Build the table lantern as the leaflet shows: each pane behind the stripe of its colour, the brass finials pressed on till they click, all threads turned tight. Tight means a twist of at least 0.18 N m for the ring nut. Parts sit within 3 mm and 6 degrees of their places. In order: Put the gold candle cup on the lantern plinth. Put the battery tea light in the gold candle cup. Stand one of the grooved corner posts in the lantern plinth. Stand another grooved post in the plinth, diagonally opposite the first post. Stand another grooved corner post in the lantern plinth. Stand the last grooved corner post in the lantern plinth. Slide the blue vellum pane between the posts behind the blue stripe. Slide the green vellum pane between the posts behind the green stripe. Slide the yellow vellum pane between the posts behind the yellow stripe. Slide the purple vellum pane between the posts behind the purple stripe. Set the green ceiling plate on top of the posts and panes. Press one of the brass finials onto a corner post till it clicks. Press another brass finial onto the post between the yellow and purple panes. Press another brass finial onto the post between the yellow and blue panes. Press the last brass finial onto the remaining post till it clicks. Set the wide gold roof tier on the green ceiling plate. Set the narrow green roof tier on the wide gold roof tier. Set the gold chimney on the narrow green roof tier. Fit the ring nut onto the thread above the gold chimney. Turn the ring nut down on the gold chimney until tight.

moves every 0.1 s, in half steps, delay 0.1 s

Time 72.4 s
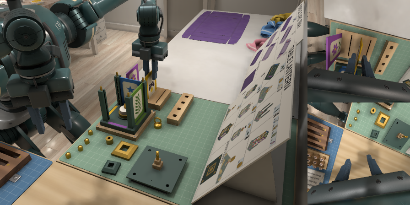C535 R442593361500600499598500519045e374553334 L492617457500600500591500458017e488552531

hold
L500500500500500500496
hold
L500498500500500500497
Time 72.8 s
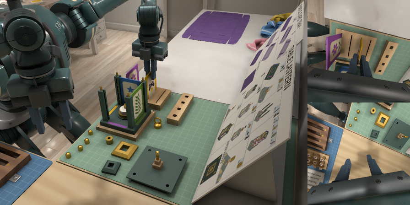C535 R442593361500600499598500519045e374553334 L492617457500600500591499458009e488552531

hold
L500500500500500500497
hold
hold
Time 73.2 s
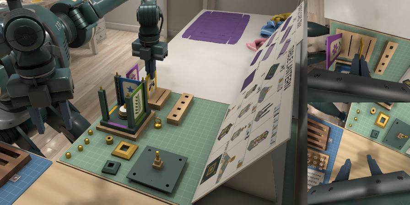C535 R442593361500600499598500519045e374553334 L492617457500600500591499458002e488552531

L500500500500500500506
hold
hold
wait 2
L500478500
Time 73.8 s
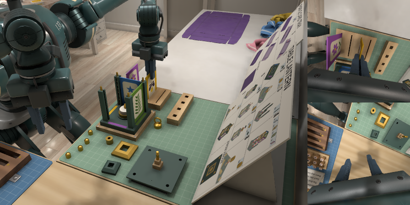C535 R442593361500600499598500519045e374553334 L492617457500600500591499458002e488552531

L500450500
L500422498
L500404498e480464499
L492392492e476454490
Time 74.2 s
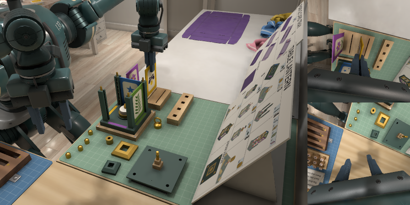C535 R442593361500600499598500519045e374553334 L492610457500600500591499458002e487549532

L480388483e477454478
L458404463e479452460
L434428442e480452441
L419450428e478454431
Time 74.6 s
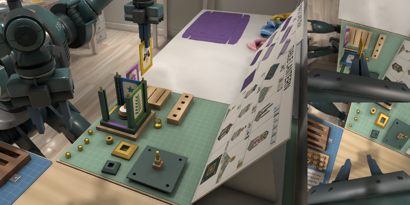C535 R442593361500600499598500519045e374554334 L488584453501600500590499457002e482539527

L412468424e477460426
L412480424e474466423
L421488431e472472429
L444504451
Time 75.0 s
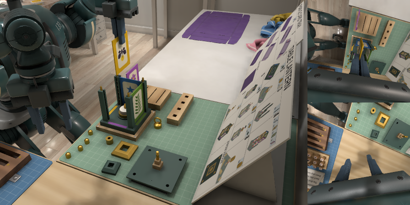C535 R442593361500600499598500519045e374553334 L469576437501600500591499458002e476530510

L473518477
L493516494
L500506500
hold
